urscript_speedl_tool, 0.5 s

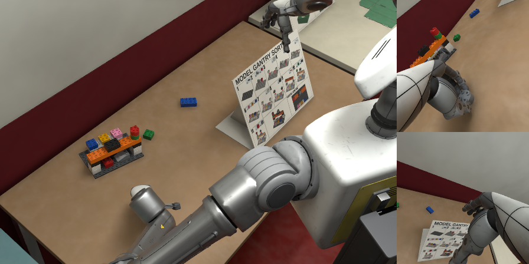R 277 805 1129, 0 100 0, -37 0 93, 104, tips 9 -10 133, 25 112 135, 7 113 135, -11 113 131. L -80 1283 822, 0 100 0, 25 0 -97, 23, tips 16 -32 134, 26 -71 135, 6 -71 135, -11 -44 68. Base. Camera 1306, 5 74 67, 100 -7 0

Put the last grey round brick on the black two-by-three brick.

speedl(in_tool([0.000, 0.000, 0.000, 0.00, 0.00, 0.00]), a=5) # right
rq_move(0) # right
set_thumb([0.000, 0.000, 0.000]) # right
set_index([0.000, 0.000, 0.000]) # right
set_middle([0.000, 0.000, 0.000]) # right
set_ring([0.000, 0.000, 0.000]) # right
speedl(in_tool([-0.001, -0.009, -0.098, 0.00, 0.00, 0.02]), a=5) # left
rq_move(237) # left
set_thumb([0.001, -0.002, -0.002]) # left
set_index([-0.001, 0.004, 0.000]) # left
set_middle([-0.001, 0.005, 0.000]) # left
set_ring([0.000, -0.002, -0.011]) # left
set_base([0.000, 0.000, 0.000])
